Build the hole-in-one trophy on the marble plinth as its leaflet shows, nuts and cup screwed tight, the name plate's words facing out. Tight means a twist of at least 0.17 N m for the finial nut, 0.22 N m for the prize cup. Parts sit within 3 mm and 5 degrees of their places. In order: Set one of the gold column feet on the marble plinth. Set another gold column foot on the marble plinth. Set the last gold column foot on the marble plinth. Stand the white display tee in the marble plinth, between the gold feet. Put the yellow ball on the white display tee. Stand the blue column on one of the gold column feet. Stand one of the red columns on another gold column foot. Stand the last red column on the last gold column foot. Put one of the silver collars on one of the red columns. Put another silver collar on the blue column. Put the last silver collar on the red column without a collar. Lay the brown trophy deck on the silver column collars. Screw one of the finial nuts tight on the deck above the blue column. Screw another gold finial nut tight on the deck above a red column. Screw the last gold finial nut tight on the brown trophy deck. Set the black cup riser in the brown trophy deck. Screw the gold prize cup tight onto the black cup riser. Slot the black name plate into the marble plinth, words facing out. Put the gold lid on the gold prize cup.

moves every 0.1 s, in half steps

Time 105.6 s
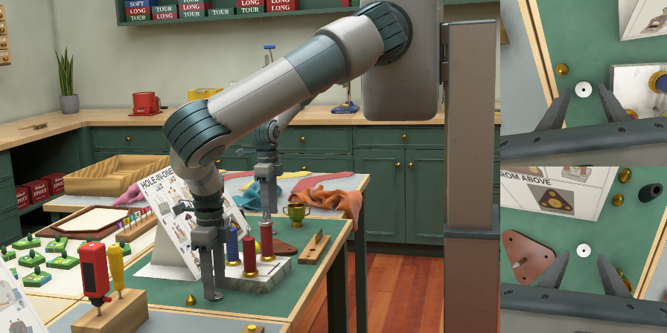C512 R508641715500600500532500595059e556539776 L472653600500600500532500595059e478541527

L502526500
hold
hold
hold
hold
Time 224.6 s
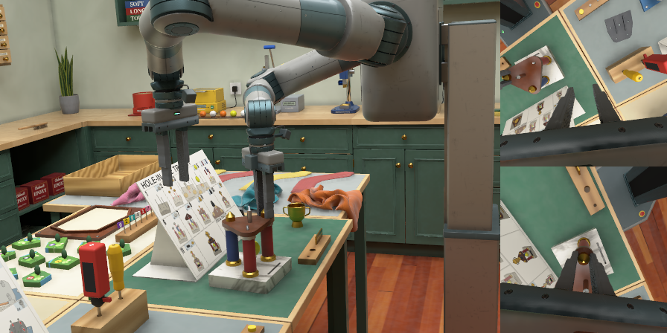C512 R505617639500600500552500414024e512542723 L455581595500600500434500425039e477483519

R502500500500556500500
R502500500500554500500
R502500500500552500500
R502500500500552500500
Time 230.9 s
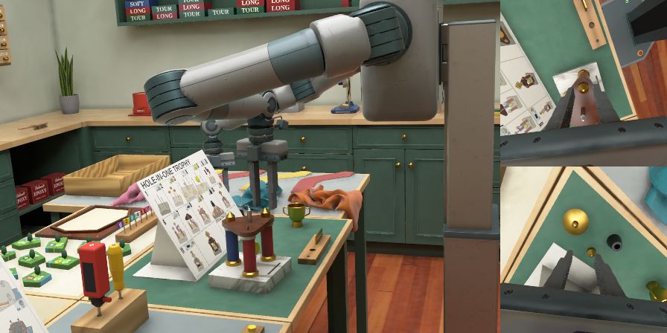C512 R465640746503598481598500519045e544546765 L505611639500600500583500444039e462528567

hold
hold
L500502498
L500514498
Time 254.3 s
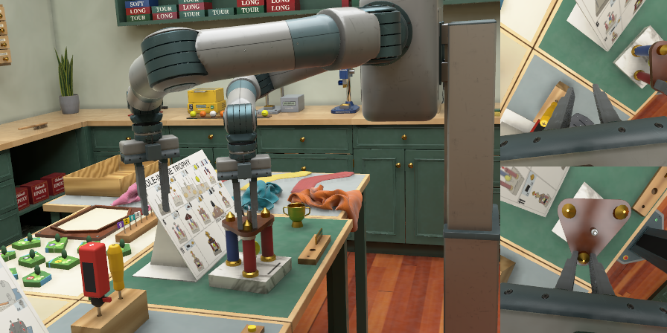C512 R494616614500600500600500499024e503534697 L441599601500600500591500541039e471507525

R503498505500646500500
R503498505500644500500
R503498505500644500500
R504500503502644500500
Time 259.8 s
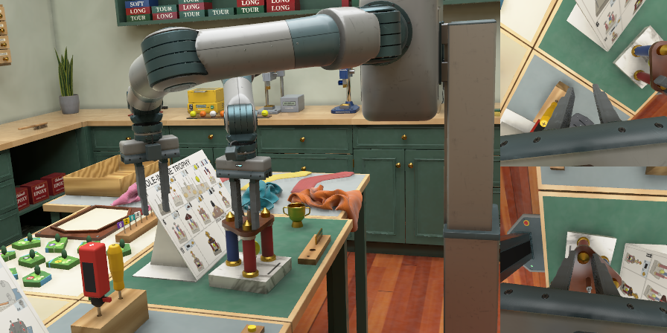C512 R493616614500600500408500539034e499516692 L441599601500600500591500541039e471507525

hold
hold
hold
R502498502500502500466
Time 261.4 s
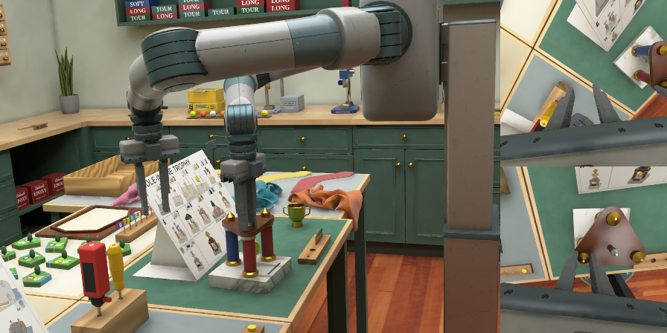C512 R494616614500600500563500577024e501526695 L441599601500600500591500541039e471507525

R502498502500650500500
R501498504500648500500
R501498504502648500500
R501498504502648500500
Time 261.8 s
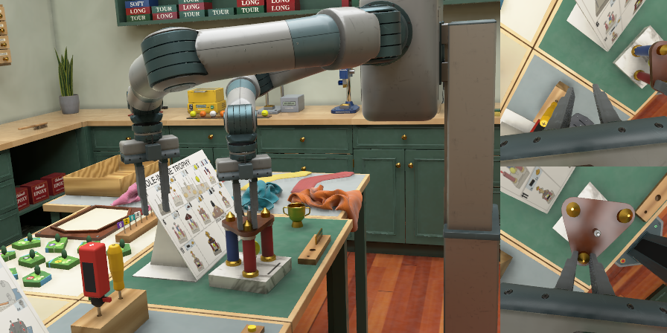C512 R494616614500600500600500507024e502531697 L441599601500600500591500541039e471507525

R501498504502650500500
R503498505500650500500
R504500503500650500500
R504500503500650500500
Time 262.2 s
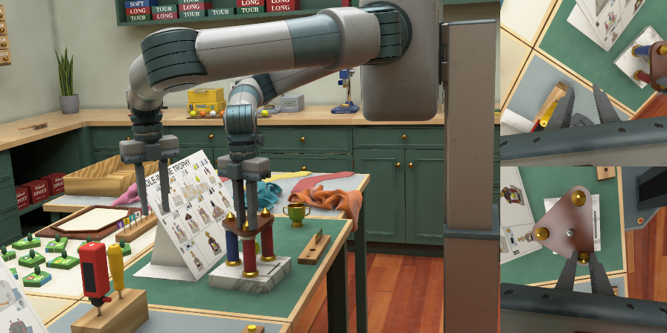C512 R493616614500600500573500432024e504538698 L441599601500600500591500541039e471507525

R504500503500650500500
R504500503500650500500
R504500503500650500500
R504500503500648500500
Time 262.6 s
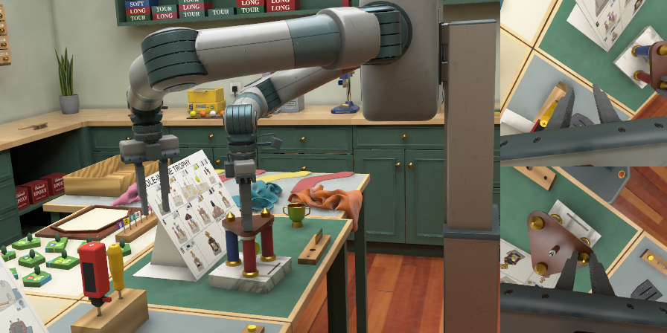C512 R493616614500600500501500400024e507546698 L441599601500600500591500541039e471507525

R504500503500648500500
R504500503500648500500
R504500503500650500500
R504500503500650500500
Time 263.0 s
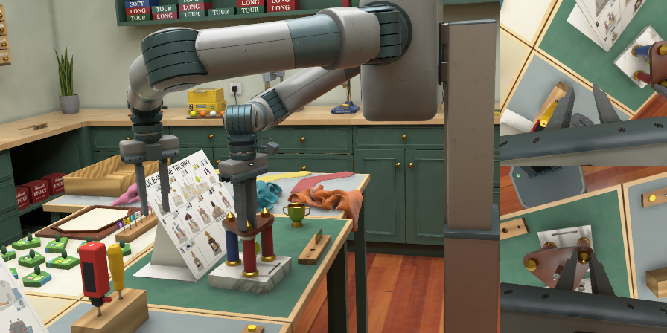C512 R493616614500600500428500431024e511555697 L441599601500600500591500541039e471507525

R504500503500642500500
R504500503500604500500
R504500503500560500500
hold
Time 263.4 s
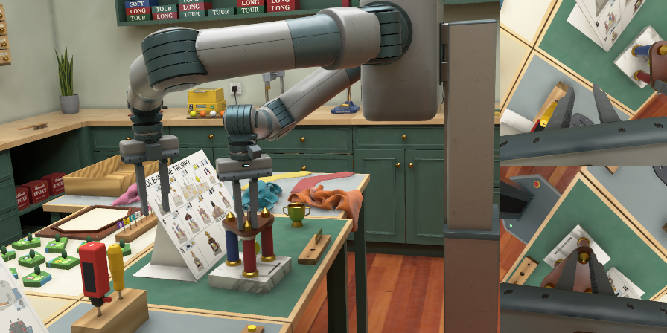C512 R493616614500600500402500479024e516562695 L441599601500600500591500541039e471507525

hold
hold
hold
R502498502500500500500
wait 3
R502498502500498500532
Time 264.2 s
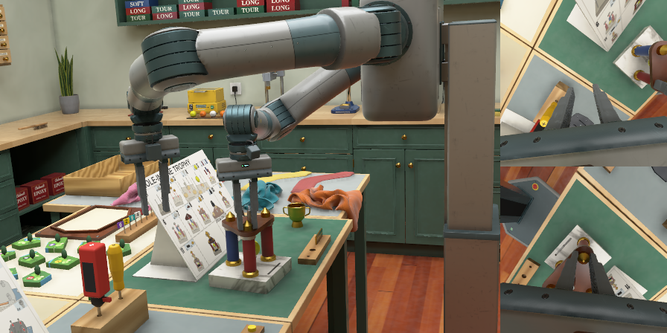C512 R493616614500600500402500481024e516563695 L441599601500600500591500541039e471507525

hold
hold
hold
R504490499
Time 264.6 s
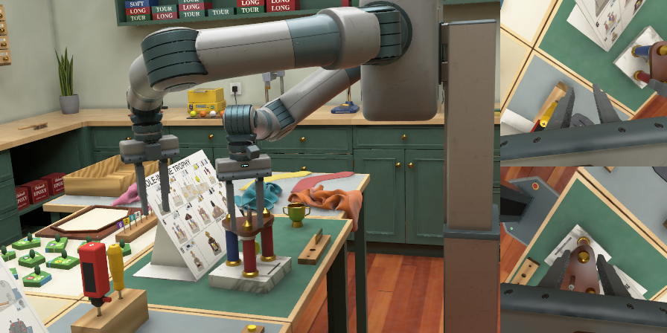C512 R493617614500600500402500481056e516562695 L441599601500600500591500541039e471507525

R504472501
R503448517 L504490501
R499424551e478456543 L506474503500498500500
R495420591e476436587 L517454505500488500500
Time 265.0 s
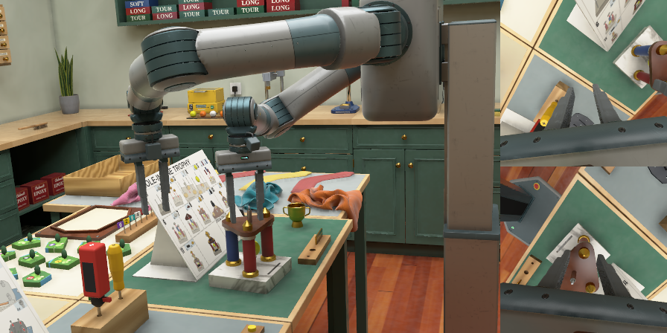C512 R493610616500600500402500480056e515560697 L441599601500600500591500541039e471507525

R492440629e489440622 L544438514500462500500
R490468655 L576442520500436500500
R489492669500500498500 L603468527500412500500
R490502673 L617498528498400500500
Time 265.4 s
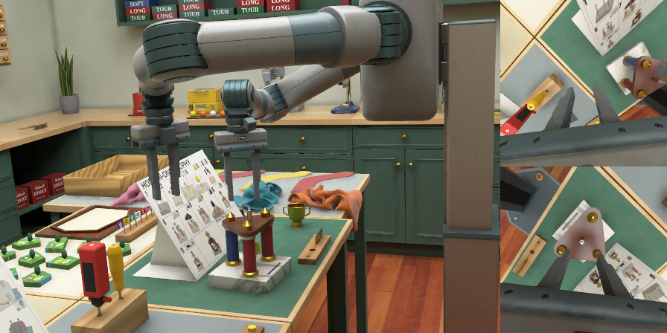C512 R491603638499600499402499480056e515552718 L450590603499600500576500565039e472503523

R489506669 L623518529500394500500e493516515
R489506667 L623526529500394498500e490522519
R489506667 L623526529500394498500e489532526
R489506667 L622526531500394498500e486540532
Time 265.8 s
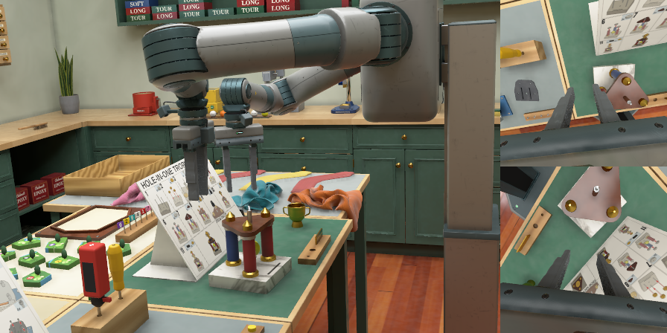C512 R489605664500600500402500480056e525550741 L468594608499600500529500596039e471506525

R490504665 L622528531500392498500e484544540
R490508665 L621536529500396500500
R489506667 L605554526500408500500
R489506671502500500500 L585572522500426500500
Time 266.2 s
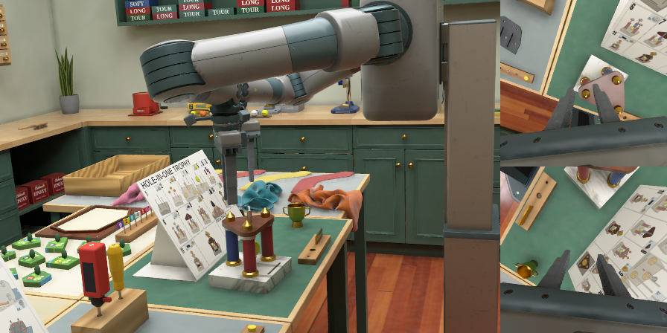C512 R487606690500600500402500480056e537546759 L487599612499600500473500596039e468514532

R488506673 L555574512500452498500
R488508673 L531560508502474498500
R489508671 L514536503
R489510671e569468558
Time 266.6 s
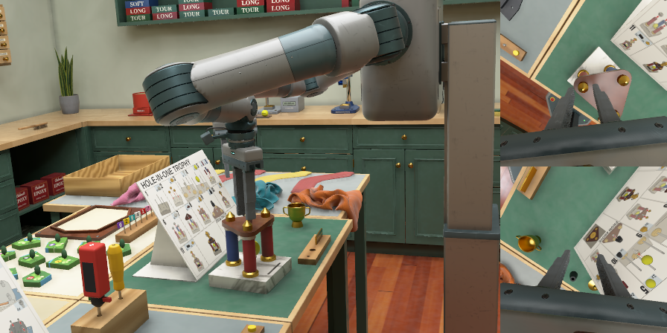C512 R485607717501600500402501480056e550541771 L493610614500600500453500589039e469524535

R489522669e563482544 L502506498
R490540663e555496533
R491574645
R493602623
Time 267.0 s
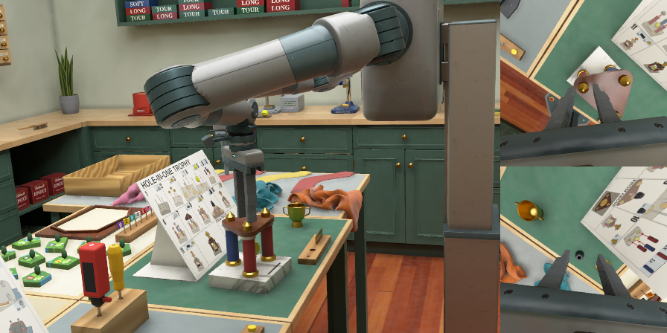C512 R483613743501600500402501480056e560539778 L494611614500600500453500588039e469525535

R494624588
R498628557
R501610529
R502580511
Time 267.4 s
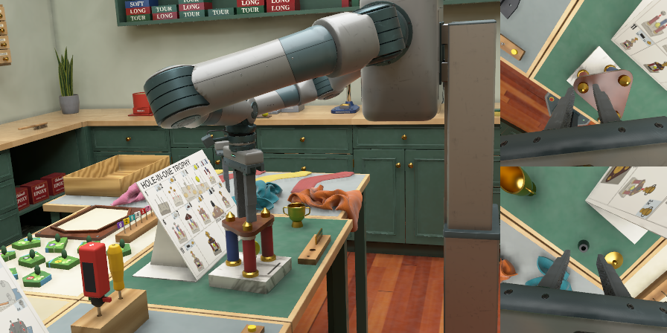C512 R482632756501600500402501480056e562546776 L493611614500600500453500588039e469525535

R502546500 L502498498
hold
hold
R500500498
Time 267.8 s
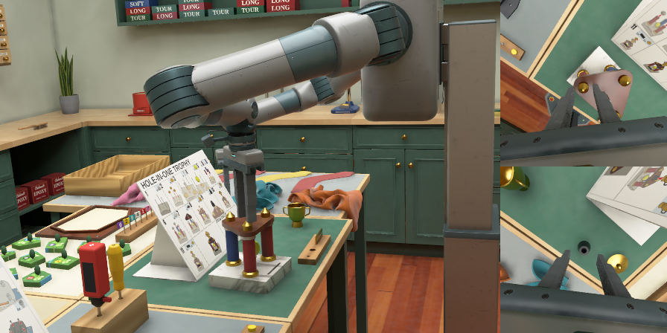C512 R482638756500600500402500480056e562549774 L494611614500600500453500588039e469525535

hold
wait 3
R501498494 L501500496
hold
hold
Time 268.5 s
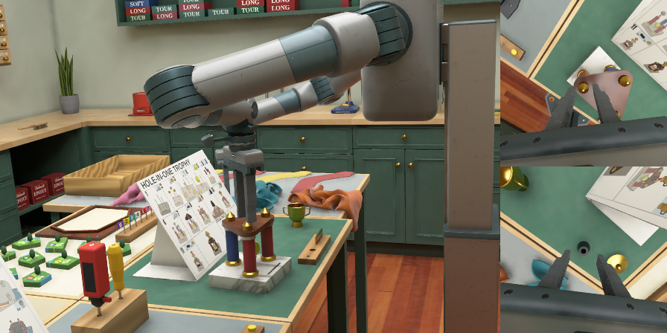C512 R482638755500600500402500480056e562549774 L493611614500600500453500588039e469525535

hold
hold
L502512498
L502526498
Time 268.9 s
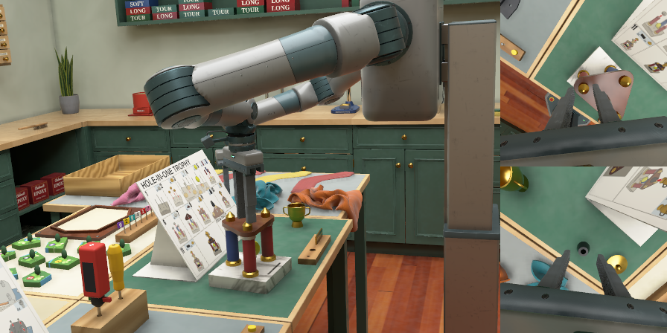C512 R482638755500600500402500480056e562549774 L493612614500600500453500588039e469525535

L502536498
L502534498
L502522498
hold
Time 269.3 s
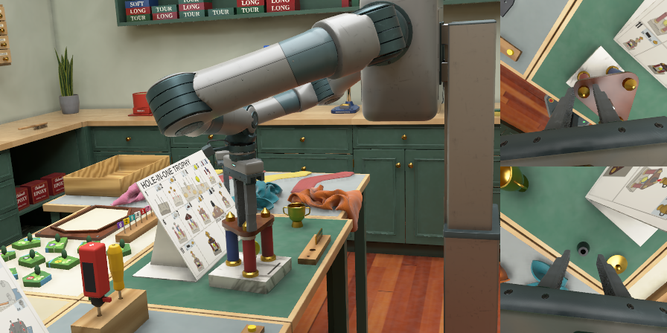C512 R482638755500600500402500480056e562549774 L493617614500600500453500588039e470528535

hold
hold
hold
L502498500500500502461
Le497496507
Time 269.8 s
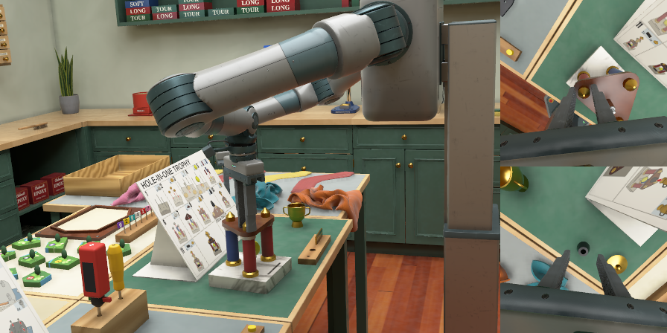C512 R482638755500600500402500480056e562549774 L493617614500600500453500588024e470529535

hold
hold
L502498498500524500500
L502498498500564500500
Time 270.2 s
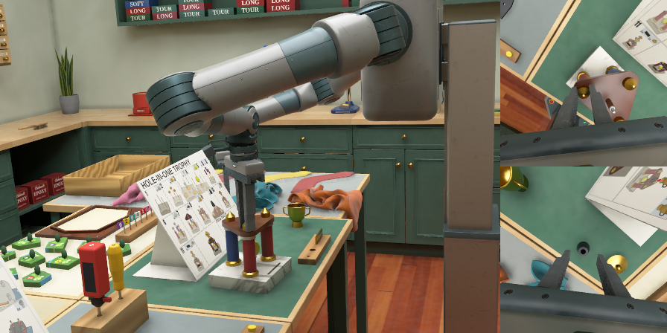C512 R482638755500600500402500480056e562549774 L493617614499600500458500591024e470528535

L502498498498604500500e485464517
L502498498498630500500
L502498498498640500500
L502498498498642500500e483456525
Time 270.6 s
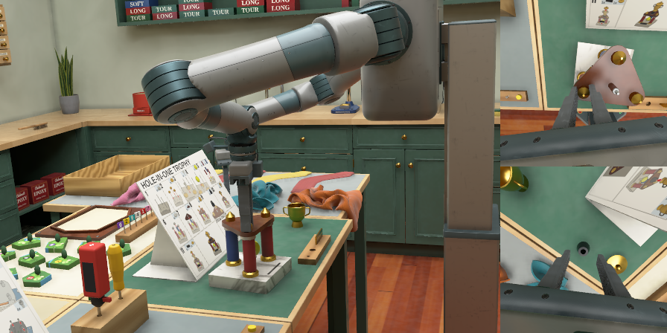C512 R482639755500600500402500480056e562549774 L493617614499600500525500597024e468523538

L502498498498642500500
R502496498 L502498498498642500500e482450531
L503498496498642500500
L503498496498642500500e484448534
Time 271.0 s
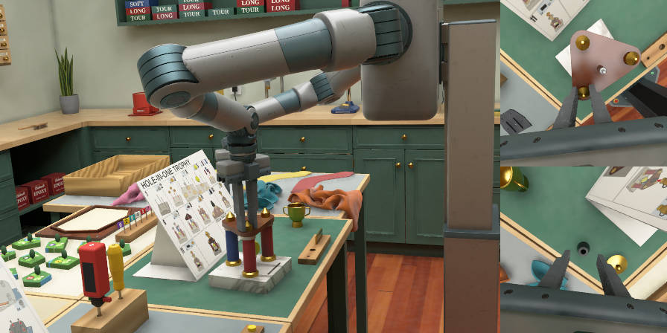C512 R482638755500600500402500480056e562549774 L493617614500600500585500552024e465516541

L503498496498644500500
L503498496498644500500e485446538
L503498496500644500500
L500498498500644500500e486444544
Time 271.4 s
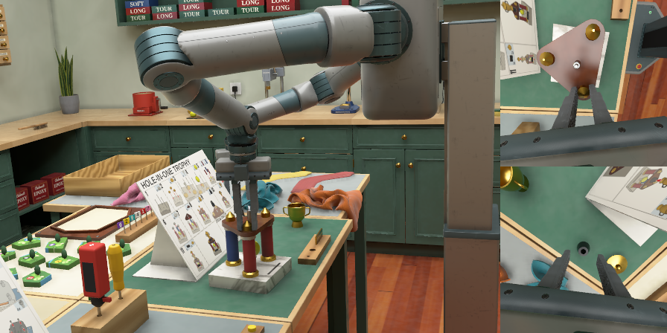C512 R482638755500600500402500480056e562549774 L494617614500600500597500477024e463508547

L502498498500644500500
L502498500500644500500e489440557
L502498498500620502500
L502498498500578500500
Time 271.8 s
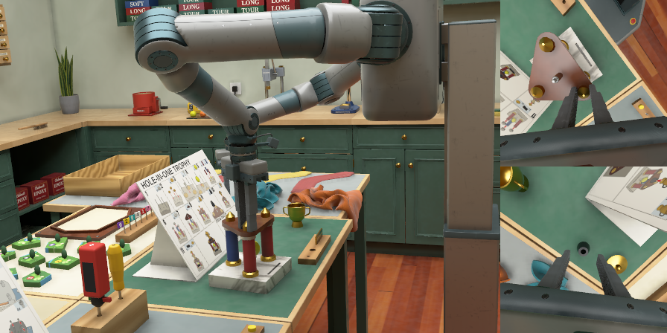C512 R482638755500600500402500480056e562549774 L494617614500600500557500418024e461499554

L500498498500538500500
hold
hold
hold
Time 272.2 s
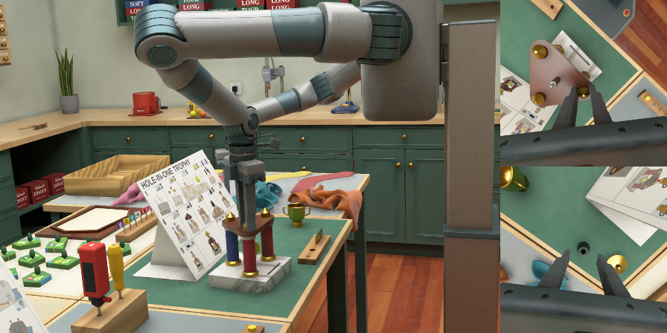C512 R482638755500600500402500480056e562549774 L494617614500600500549500413024e461497556

L500498498500528500500e501512484
L500498498500556500500e504530470
R500498498 L500498498500578500500e506544458
L502498498500582500500e508552457
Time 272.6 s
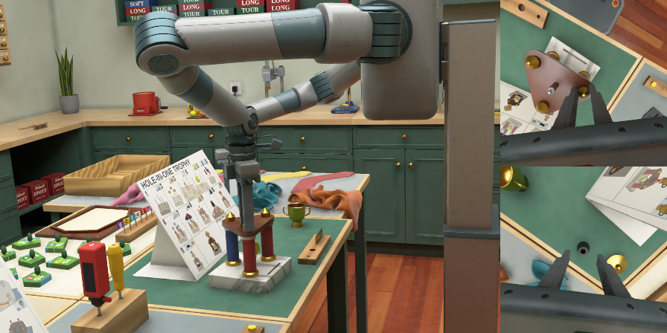C512 R482638755500600500402500480056e562549774 L493617614500600500523500403024e462501552

L502498498500562500500
hold
L502498498500516500500
hold
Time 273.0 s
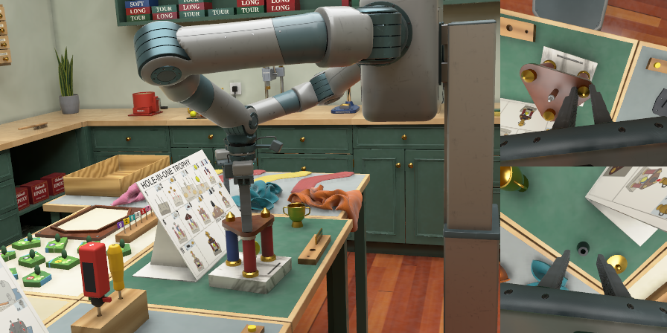C512 R482638755500600500402500480056e562549774 L493617614500600500502500400024e462505549

hold
hold
L502498498500528500500e505524483
L502498498500556500500e509538475
L502498498500578500500
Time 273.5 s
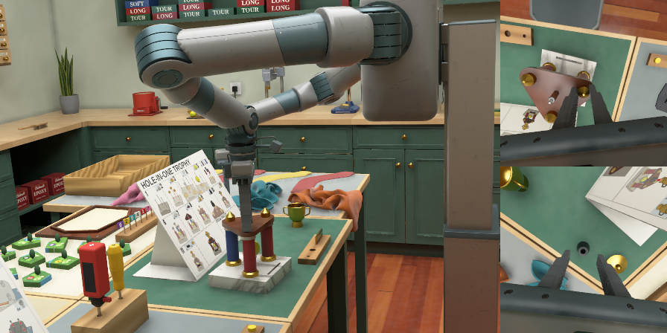C512 R482638755500600500402500480056e562549774 L493617614500600499491499400024e463508547

L502498498502582500500
L502500498502562500500
hold
hold
